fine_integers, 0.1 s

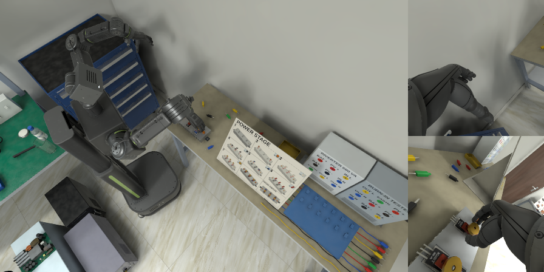R 467 -180 71, 0 0 -100, 29 -96 0, 34, tips 13 16 104, 17 63 105, 3 63 105, -10 63 102, -23 65 92. L 448 332 312, 0 0 -100, -100 0 0, 81, tips 13 10 103, 18 -89 104, 3 -90 105, -11 -90 102, -24 -88 86. Base. Camera 173 -792 1211, 22 42 -88, 82 -56 -7
46746,-17973,7144,31040,4658,-49,3376,1286,1647,10401,1748,6258,10506,301,6308,10522,-1048,6324,10200,-2311,6509,9200,44844,33166,31202,22185,-22191,-5,8060,1264,1037,10329,1773,-8905,10425,335,-8955,10525,-1054,-9012,10210,-2366,-8788,8574,0,0,0

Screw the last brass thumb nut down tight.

46637,-17967,7226,28444,13370,-71,3367,1298,1622,10402,1745,6264,10503,303,6325,10518,-1046,6331,10196,-2304,6514,9123,44818,33120,31227,22191,-22196,-5,8060,1264,1037,10329,1773,-8905,10425,335,-8955,10524,-1054,-9012,10210,-2366,-8788,8574,0,-1,0
